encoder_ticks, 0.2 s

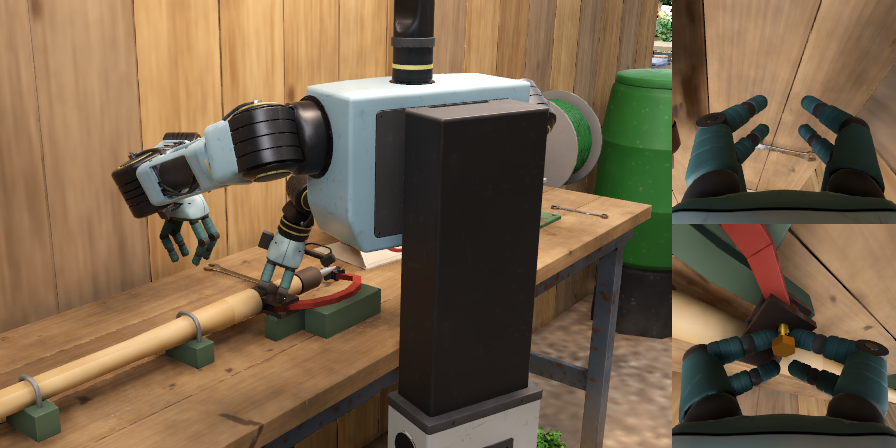R joints 40 10 -74 104 -146 86 114, 355 102 74, 18 28 -94, -84 55 0, 8, tips 19 -12 108, 19 12 108, -19 12 108, -19 -12 108. L joints 65 27 -67 67 66 -90 -109, 571 178 109, 0 -2 -100, 81 59 -2, 34, tips 19 25 131, 19 -25 131, -19 -25 131, -19 25 131. Torso joints 790. Base. Camera -994 736 681, 83 -48 -30, -50 -87 0
2499,2156,1201,3236,387,3025,3347,8,19,-12,108,19,12,108,-19,12,108,-19,-12,108,2782,2353,1290,2809,2799,1021,812,34,19,25,131,19,-25,131,-19,-25,131,-19,25,131,790,0,0,2048

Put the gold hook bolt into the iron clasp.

2500,2156,1200,3238,387,3026,3346,15,19,-17,109,19,17,109,-19,17,109,-19,-17,109,2783,2353,1290,2808,2799,1021,812,34,19,26,131,19,-26,131,-19,-25,131,-19,25,131,790,0,0,2048
